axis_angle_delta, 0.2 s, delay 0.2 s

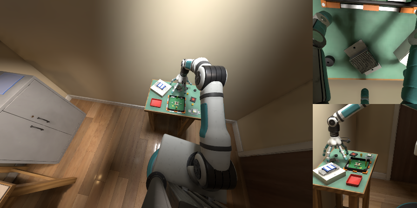R 697 203 57, -4 3 -100, 67 74 -1, 158, tips 0 -88 147, 110 -36 132, 52 71 147, -52 71 147, -111 -36 131. Camera 8 209 834, 48 16 -86, 31 -95 0

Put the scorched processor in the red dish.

position: -0.8 -0.1 1.3; rotation: -0.08 0.04 -1.00 0.3; gripper: 13.1; thumb: 0.0 1.5 0.0; index: 0.2 -0.1 -0.2; middle: -0.9 -1.3 0.0; ring: 0.9 -1.3 0.0; little: -0.2 0.0 -0.2
